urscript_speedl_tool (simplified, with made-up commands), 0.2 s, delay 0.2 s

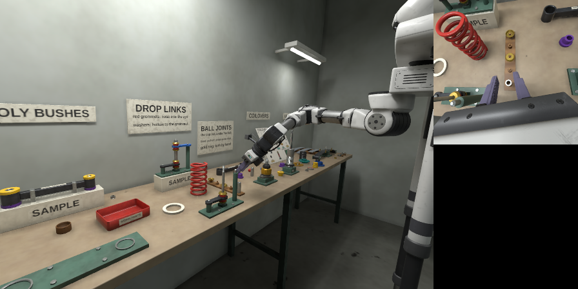R 117 258 915, -53 77 36, 56 0 83, 32. Base. Camera 1119, 0 15 99, 100 -2 0

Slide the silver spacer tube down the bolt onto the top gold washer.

speedl(in_tool([-0.005, 0.000, 0.009, 0.00, 0.00, 0.00]), a=5)
rq_move(181)
set_base([0.000, 0.000, 0.00])
